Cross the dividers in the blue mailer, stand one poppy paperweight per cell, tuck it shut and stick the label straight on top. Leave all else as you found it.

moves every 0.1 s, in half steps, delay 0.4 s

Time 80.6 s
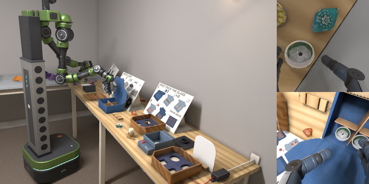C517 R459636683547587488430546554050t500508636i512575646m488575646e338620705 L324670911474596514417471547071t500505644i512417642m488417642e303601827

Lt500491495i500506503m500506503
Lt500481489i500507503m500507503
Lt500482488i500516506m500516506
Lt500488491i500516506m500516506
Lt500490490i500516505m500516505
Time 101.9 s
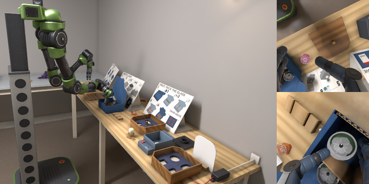C517 R456668675538588473414545526055t500502639i512575647m488575647e388613615 L392619742500598518499482598053t500495637i512425645m488424645e332619682

Rt500506496
hold
hold
R500480500 Lt500530508i500511501m500512501
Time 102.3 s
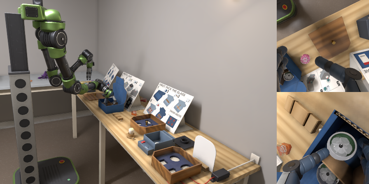C517 R456668675538588473414545526052t500505637i512575646m488574646e388613615 L392619742500598518499482598053t500495637i512425645m488424645e332619682

R500462500 Li500515501m500515501
R503448499 Lt500524507i500514501m500514501
R501446498 Li500512500m500512500
R504444500 Lt500503501i500512500m500512500
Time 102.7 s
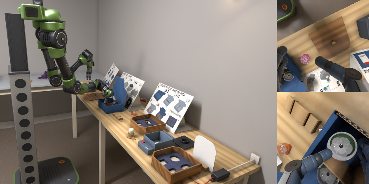C517 R456668675538588473414545526049t500508635i512575646m488575646e388613615 L392619742500598518499482598053t500495637i512425646m488425645e332619682

R504444500 Li500511500m500512500
R504444500 Li500512500m500512500
R503450499 Li500512500m500512500
R501466498 Li500512500m500512500
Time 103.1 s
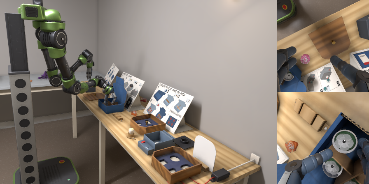C517 R456659675538588473414545526049t500509634i512575646m488575646e388613614 L392619742500598518499482598063t500523646i512443647m488443647e332619682

Li500512500m500512500
R498494499 Li500512500m500512500
Li500512500m500512500
Lt500499500i500504500m500504500
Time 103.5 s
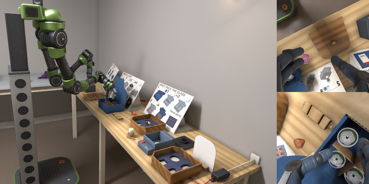C517 R457650675538588473414545526049t500509634i512575646m488575646e388613615 L392619742500598518499482598049t500524646i512458647m488458646e332619682

Lt500494498i500503499m500503499
Lt500500499i500504500m500503500
R499498497 Lt500501500i500505500m500505500
L500498496t500503501
